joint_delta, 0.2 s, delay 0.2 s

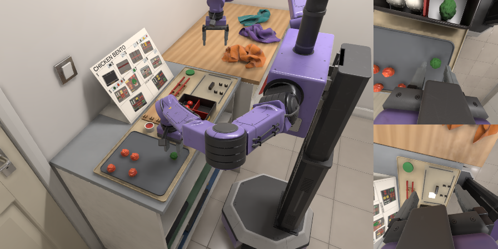R joints 159 39 25 109 110 84 -103, 464 -260 217, 0 0 -100, -93 -37 0, 94. L joints 151 70 17 124 -59 -82 -26, 405 332 63, 0 0 -100, -100 1 0, 46. Torso joints 740. Base. Camera 34 916 850, 34 -64 -69, -90 -43 -4

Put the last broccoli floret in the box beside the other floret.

L451489504491461549495500 B500500500
